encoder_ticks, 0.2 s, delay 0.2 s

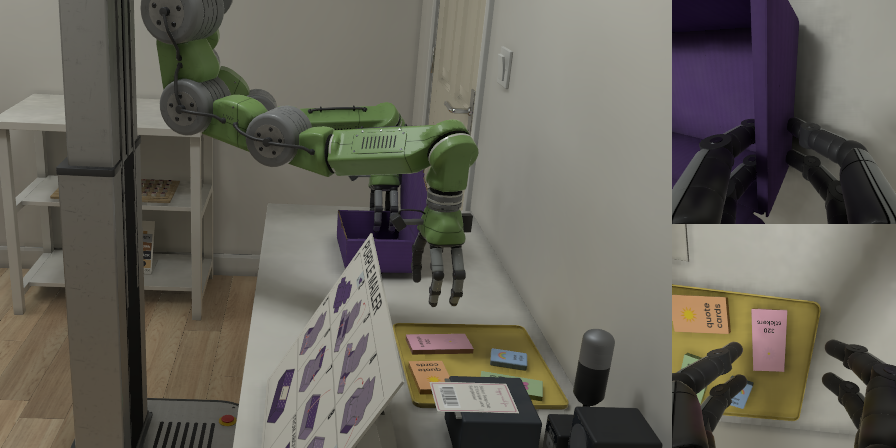R joints 22 9 57 35 44 -125 -78, 553 -389 110, 0 0 -100, -16 99 0, 78, tips 18 -47 147, 18 47 146, -18 47 147, -18 -47 147. L joints 2 -9 51 52 60 -115 -49, 513 118 31, 1 -37 -93, -5 93 -37, 5, tips 18 9 146, 18 -12 147, -18 -12 146, -18 9 146. Torso joints 740. Base. Camera 303 -1662 689, 5 94 -34, 100 -3 5
2301,2151,2694,2447,2551,622,1165,78,18,-47,147,18,47,146,-18,47,147,-18,-47,147,2072,1950,2626,2645,2731,739,1485,5,18,9,146,18,-12,147,-18,-12,146,-18,9,146,740,0,0,2048

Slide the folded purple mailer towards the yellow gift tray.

2302,2151,2694,2448,2551,623,1165,78,18,-47,147,18,48,146,-18,47,147,-18,-47,147,2073,1950,2625,2645,2732,740,1484,0,18,-1,142,18,3,140,-18,1,141,-18,-2,142,740,10,-3,2049
